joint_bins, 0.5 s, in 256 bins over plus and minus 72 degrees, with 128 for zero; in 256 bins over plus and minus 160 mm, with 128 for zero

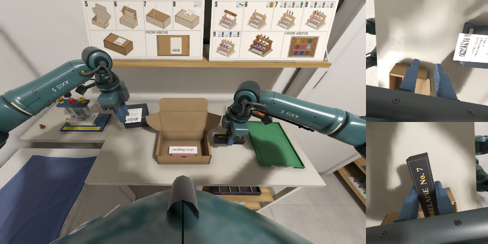R joints 69 45 -76 108 -105 93 -26, 434 -181 115, 1 0 -100, -100 5 -1, 27. L joints 72 44 -64 94 -99 102 -45, 491 225 185, -2 -6 -100, 100 -1 -2, 28. Torso joints 457. Base. Head 0 46. Camera 110 0 546, 70 0 -72, 0 -100 0

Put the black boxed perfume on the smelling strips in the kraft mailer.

131 93 124 110 124 131 141 59 128 128 128 128 128 128 128 65 128 128 128 128 128 128
